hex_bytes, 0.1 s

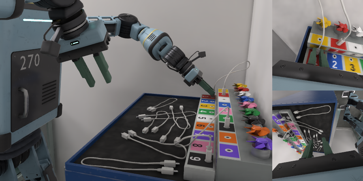R -83 113 568, 32 87 38, -95 27 18, 30. L 308 255 1024, 73 65 -23, -30 0 -95, 11. Base. Camera 310, 0 24 97, 100 0 0

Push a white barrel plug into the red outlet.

800800800800800800BA380C8017F9800800800FFF800800800
